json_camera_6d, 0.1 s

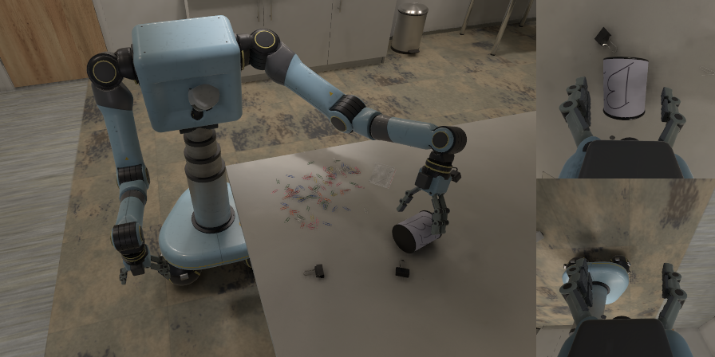R -367 299 1212, -2 65 76, -97 18 -17, 104. L 397 116 1068, -20 92 34, -48 -39 78, 104. Camera 1614, -2 -74 -67
{"right": {"position": [-0.367, 0.299, 1.212], "rotation": [0.246, 0.738, -0.629, -0.969, 0.177, -0.171], "gripper": 0.104}, "left": {"position": [0.397, 0.116, 1.068], "rotation": [-0.851, 0.005, -0.525, -0.485, -0.391, 0.782], "gripper": 0.104}}

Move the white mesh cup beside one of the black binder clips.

{"right": {"position": [-0.367, 0.299, 1.212], "rotation": [0.246, 0.738, -0.629, -0.969, 0.177, -0.171], "gripper": 0.104}, "left": {"position": [0.402, 0.145, 1.085], "rotation": [-0.850, 0.015, -0.526, -0.490, -0.387, 0.781], "gripper": 0.104}}
